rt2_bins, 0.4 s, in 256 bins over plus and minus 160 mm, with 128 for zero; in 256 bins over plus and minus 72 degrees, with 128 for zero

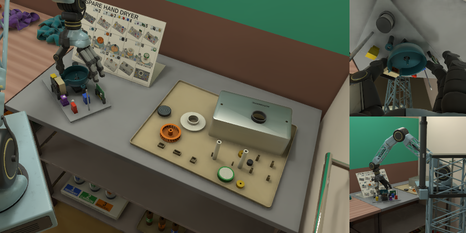R 389 535 938, -13 -31 -94, 78 -62 10, 95, tips 0 -62 176, 30 95 176, 0 56 178, -30 95 176. Base. Camera 196 -561 1823, 37 59 -72, 89 -44 9

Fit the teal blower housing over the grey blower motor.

0 128 128 124 128 128 128 121 128 128 128 128 128 128 128 128 128 128 128 128 128 128 128
